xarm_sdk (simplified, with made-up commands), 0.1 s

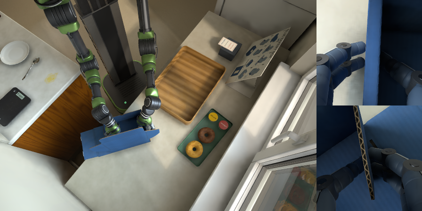R 596 -371 826, 35 -40 -85, -74 -67 0, 0, tips 0 -8 145, 12 6 145, -12 7 146. L 674 -165 826, 49 -17 -85, -34 -94 0, 10, tips 0 15 145, 12 -12 146, -12 -12 146. Base. Camera 999 -258 2120, -32 18 -93, 56 83 -3
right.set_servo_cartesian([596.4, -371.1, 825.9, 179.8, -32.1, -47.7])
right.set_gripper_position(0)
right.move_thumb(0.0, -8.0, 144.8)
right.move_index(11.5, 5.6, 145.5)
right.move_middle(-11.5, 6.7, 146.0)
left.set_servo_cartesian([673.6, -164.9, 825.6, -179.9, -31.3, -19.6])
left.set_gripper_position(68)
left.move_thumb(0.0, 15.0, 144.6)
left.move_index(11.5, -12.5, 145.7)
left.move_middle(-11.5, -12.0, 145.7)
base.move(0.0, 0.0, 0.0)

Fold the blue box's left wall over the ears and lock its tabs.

right.set_servo_cartesian([596.8, -371.7, 824.6, 179.8, -32.0, -47.9])
right.move_thumb(0.0, 11.0, 135.0)
right.move_index(11.5, -3.7, 141.2)
right.move_middle(-11.5, -16.2, 132.4)
left.set_servo_cartesian([672.7, -163.6, 822.1, -180.0, -28.1, -19.6])
left.set_gripper_position(0)
left.move_thumb(0.0, 11.0, 143.6)
left.move_index(11.5, -10.4, 144.9)
left.move_middle(-11.5, -10.4, 145.1)
base.move(-0.1, 0.1, 0.0)
